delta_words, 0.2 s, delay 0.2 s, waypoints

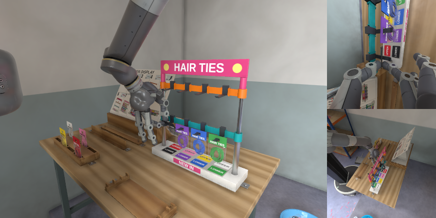R -7 223 684, 50 80 34, -56 60 -57, 0, tips 0 -13 176, 30 94 176, 0 10 178, -30 98 176. Base. Camera 375, 0 25 97, 100 1 0

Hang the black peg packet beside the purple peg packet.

R right 0 open 12t500494500i500517491m500507500r500515491 B500500500
